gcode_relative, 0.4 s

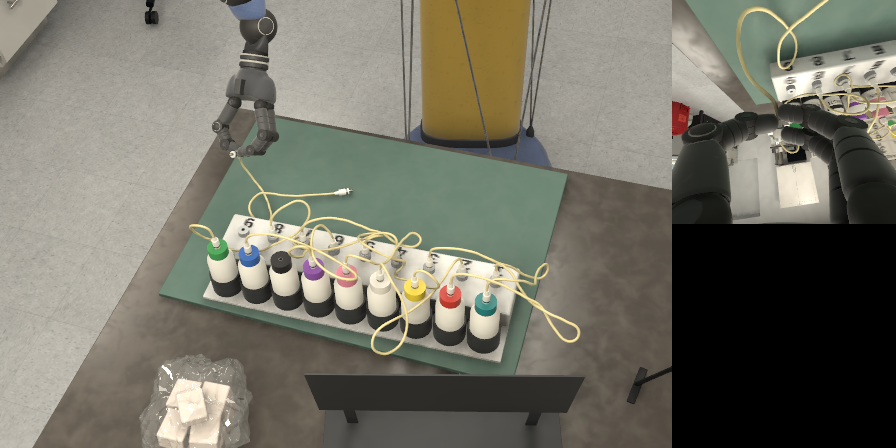R 819 -479 181, 71 -11 -70, 33 93 18, 0, tips 0 -18 160, 15 2 160, -15 7 161. Base. Camera 2120 -38 1548, -63 -13 -77, -10 99 -8

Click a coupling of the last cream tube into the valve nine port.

G91 G1 X11.2 Y0.9 Z-3.5 A19.0 B-6.2 C-18.4 S0.0
